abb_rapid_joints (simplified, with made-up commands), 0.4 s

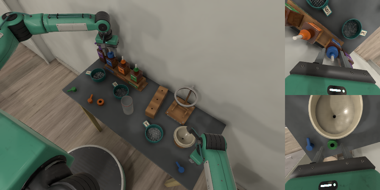R joints 110 92 -127 113 -98 74 -50, 418 -534 826, 0 0 -100, 95 -30 0, 54. L joints 90 24 -94 78 90 -86 73, 683 108 916, 1 0 -100, -33 94 0, 48. Torso joints 589. Base. Camera 175 -392 1617, 44 25 -86, 49 -87 0
T_ROB_R: MoveAbsJ [109.9,91.7,-127.3,113.1,-97.9,74.0,-49.7], v10, fine, tool0;
T_ROB_R: g_MoveTo 54.5;
T_ROB_L: MoveAbsJ [90.1,24.1,-93.5,77.9,90.4,-86.2,73.3], v10, fine, tool0;
T_ROB_L: g_MoveTo 47.6;
Set_torso [589.3];
Set_base [0.0,0.0,0.0];

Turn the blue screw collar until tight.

T_ROB_R: MoveAbsJ [109.9,91.7,-127.3,113.1,-97.9,73.9,-49.7], v10, fine, tool0;
T_ROB_L: MoveAbsJ [89.8,24.2,-93.1,78.0,90.1,-86.4,105.3], v10, fine, tool0;
